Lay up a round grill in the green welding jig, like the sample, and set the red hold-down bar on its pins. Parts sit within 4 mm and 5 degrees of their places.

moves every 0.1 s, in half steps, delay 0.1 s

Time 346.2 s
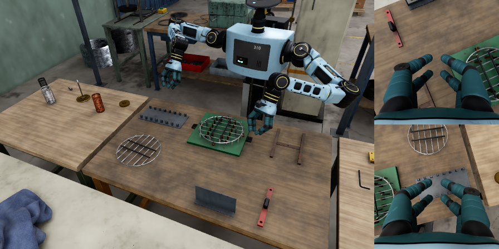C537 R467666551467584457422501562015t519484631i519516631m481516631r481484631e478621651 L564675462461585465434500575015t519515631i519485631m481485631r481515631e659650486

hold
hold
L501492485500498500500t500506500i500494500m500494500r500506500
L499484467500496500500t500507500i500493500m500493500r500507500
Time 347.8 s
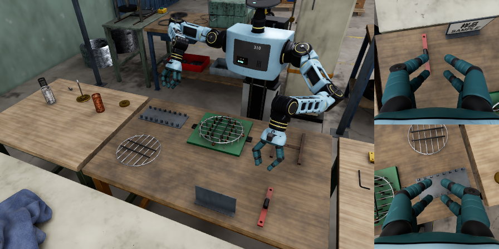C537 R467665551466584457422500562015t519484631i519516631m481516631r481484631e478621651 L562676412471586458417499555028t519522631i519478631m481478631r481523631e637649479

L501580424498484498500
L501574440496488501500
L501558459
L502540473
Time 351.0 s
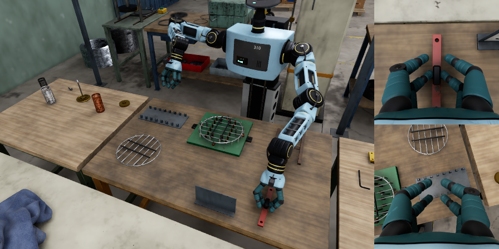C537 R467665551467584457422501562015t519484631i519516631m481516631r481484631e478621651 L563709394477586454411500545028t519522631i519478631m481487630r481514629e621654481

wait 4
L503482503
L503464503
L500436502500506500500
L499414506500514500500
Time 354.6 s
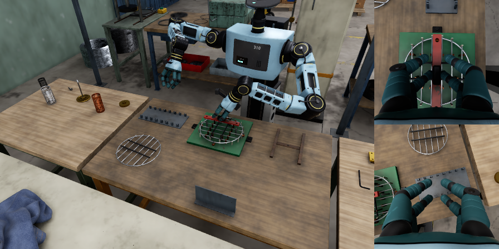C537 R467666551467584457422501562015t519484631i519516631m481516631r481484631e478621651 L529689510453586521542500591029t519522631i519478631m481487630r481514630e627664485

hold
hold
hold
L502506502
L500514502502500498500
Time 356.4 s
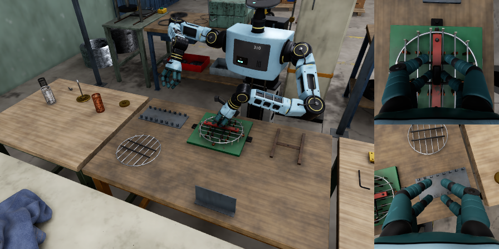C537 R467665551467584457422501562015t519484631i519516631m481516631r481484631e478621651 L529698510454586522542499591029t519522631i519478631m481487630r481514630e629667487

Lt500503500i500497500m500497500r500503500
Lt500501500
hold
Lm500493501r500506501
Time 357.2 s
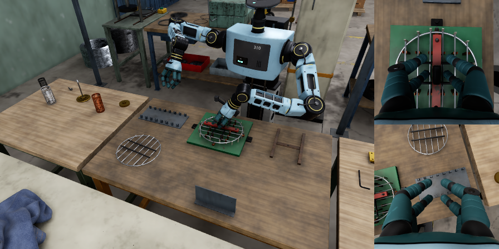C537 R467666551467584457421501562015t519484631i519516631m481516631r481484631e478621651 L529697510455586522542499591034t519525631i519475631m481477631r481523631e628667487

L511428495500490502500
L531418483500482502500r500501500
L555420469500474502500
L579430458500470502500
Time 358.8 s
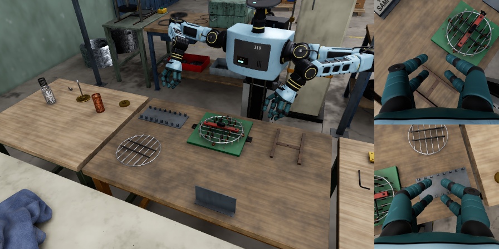C537 R468665551467584457421501562015t519484631i519516631m481516631r481484631e478621651 L584665477447584488478500597033t519525631i519476631m481476631r481524631e685620504

L549502472
L527510486
hold
L506502499
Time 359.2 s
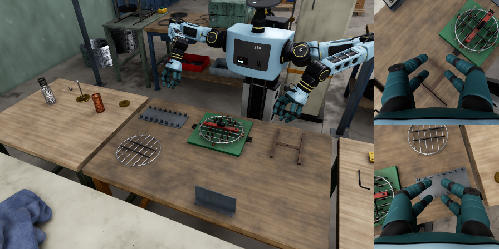C537 R467665551467584457421501562015t519484631i519516631m481516631r481484631e478621651 L592665473447584486474500596033t519525631i519476631m481476631r481524631e689610515

hold
hold
hold
hold
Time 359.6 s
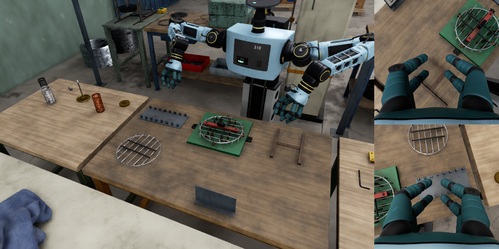C537 R468665551467584457421500562015t519484631i519516631m481516631r481484631e478621651 L593665472447584486473500596033t519525631i519476631m481476631r481524631e689610515

L500500502
hold
hold
hold
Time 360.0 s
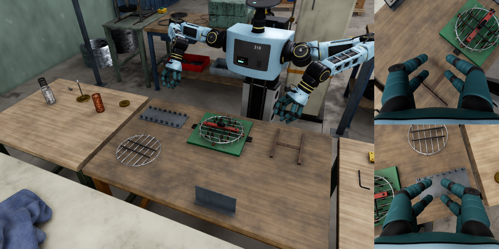C537 R468665551467584457421500562015t519484631i519516631m481516631r481484631e478621651 L593665472447584486474500596033t519525631i519476631m481476631r481524631e689610515

hold
hold
hold
hold
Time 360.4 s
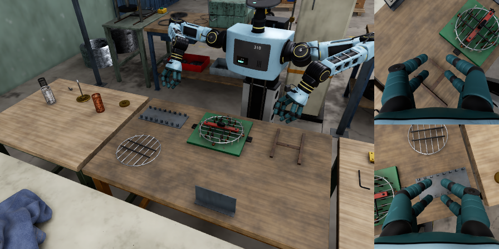C537 R468665551467584457421500562015t519484631i519516631m481516631r481484631e478621651 L593665472447584486474500596033t519525631i519476631m481476631r481524631e689610515

done
